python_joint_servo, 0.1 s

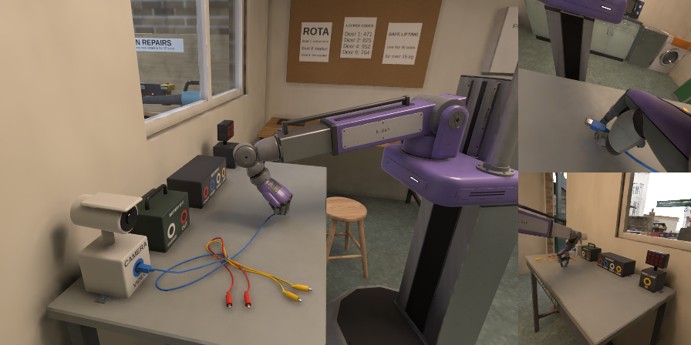R joints -2 79 134 8 -113 -131, 539 18 40, -11 -33 -94, -78 61 -12, 0, tips 15 36 122, 16 62 122, 7 33 79, -8 29 71, -16 30 62. Torso joints 674. Base. Camera 733 864 514, -13 -92 -37, -99 13 3
arm.servo_j([-0.042, 1.383, 0.134, 0.142, -1.969, -2.288])
arm.gripper.move(0.000)
arm.move_thumb(0.015, 0.036, 0.122)
arm.move_index(0.016, 0.062, 0.122)
arm.move_middle(0.007, 0.033, 0.079)
arm.move_ring(-0.008, 0.029, 0.071)
arm.move_little(-0.016, 0.030, 0.062)
torso.move(0.674)
base.move(0.000, 0.000, 0.000)

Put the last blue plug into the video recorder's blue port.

arm.servo_j([-0.026, 1.421, 0.127, 0.129, -1.954, -2.307])
arm.move_thumb(0.015, 0.041, 0.121)
arm.move_index(0.016, 0.058, 0.121)
arm.move_middle(0.007, 0.033, 0.077)
arm.move_ring(-0.008, 0.029, 0.068)
arm.move_little(-0.016, 0.031, 0.063)
